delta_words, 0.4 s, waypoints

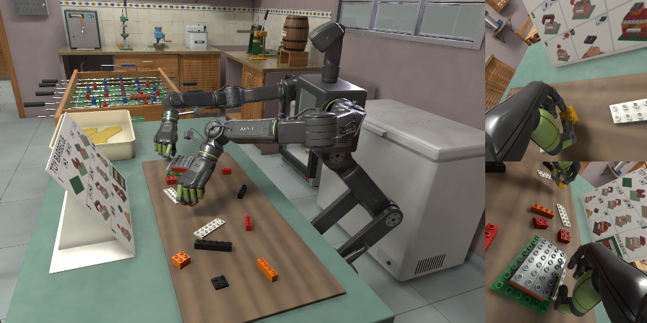R -251 539 1171, -1 100 -1, -8 -1 -100, 19, tips 17 23 106, 17 71 108, 6 44 75, -10 40 66, -22 39 59. L -130 533 857, 0 100 1, 56 -1 83, 8, tips 17 -30 106, 18 -62 107, 6 -44 66, -10 -42 59, -21 -40 53. Base. Camera 581, 2 42 91, 100 -4 0

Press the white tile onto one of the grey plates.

R left 1 down 4 tipaway 0 open 1t500500500i500499500m500500499r500500500l500500500 L away 1 cw 1 close 2t500499499i500503498m500500500r500500499l500500500 B500499500
